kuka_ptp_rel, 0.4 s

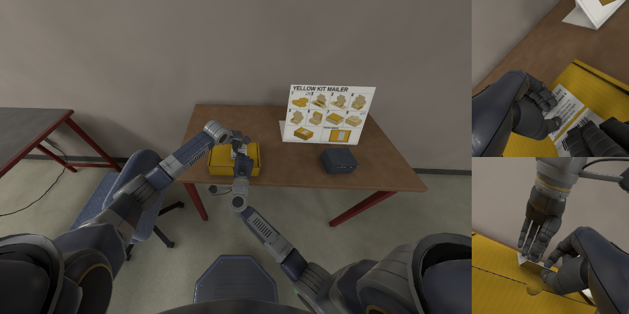R joints -27 5 -15 81 86 48 -76, 551 -16 96, 81 -1 -59, 58 -16 80, 0, tips 16 38 123, 17 54 123, 6 45 63, -10 43 56, -22 42 51. L joints 13 53 -62 69 34 -58 26, 613 -9 92, 1 -11 -99, -93 37 -5, 16, tips 15 -31 124, 21 -62 126, 4 -61 125, -12 -63 122, -28 -65 109. Torso joints 609. Base. Head 0 52. Camera 109 0 664, 62 0 -78, 0 -100 0

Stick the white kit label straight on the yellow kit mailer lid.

R: PTP_REL {A1 -0.86, A2 -3.80, A3 -0.73, A4 4.47, A5 -0.03, A6 1.64, A7 -1.22}
R: GRIP(10.9)
R: SET_thumb({thumb_x -0.7, thumb_y -13.6, thumb_z 1.9})
R: SET_index({index_x -1.1, index_y 6.6, index_z 1.8})
R: SET_middle({middle_x 0.1, middle_y -1.5, middle_z 7.8})
R: SET_ring({ring_x 0.2, ring_y -3.0, ring_z 7.3})
R: SET_little({little_x -0.4, little_y -1.8, little_z 4.8})
L: PTP_REL {A1 -0.02, A2 0.01, A3 0.01, A4 -0.05, A5 0.02, A6 0.02, A7 -0.02}
L: GRIP(16.4)
L: SET_middle({middle_x 0.0, middle_y -1.4, middle_z 0.0})
